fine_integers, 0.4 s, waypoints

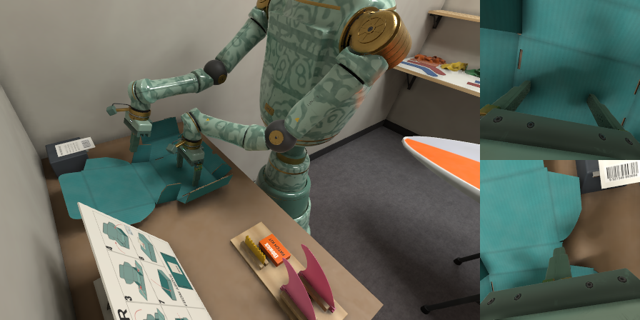R 602 -132 867, 31 9 -95, 30 -95 0, 0. L 440 -20 796, 17 4 -98, 23 -97 0, 109. Base. Camera 585 665 1422, -36 -69 -62, -91 40 8
60180,-13172,86739,-30203,-4597,-5060,0,44001,-2035,79649,-30879,-3619,-2790,10946,0,0,0

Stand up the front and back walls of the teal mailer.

56085,-14235,86879,-30553,-4687,-3717,0,44025,-1782,78807,-30889,-3698,-2809,11000,18,6,6
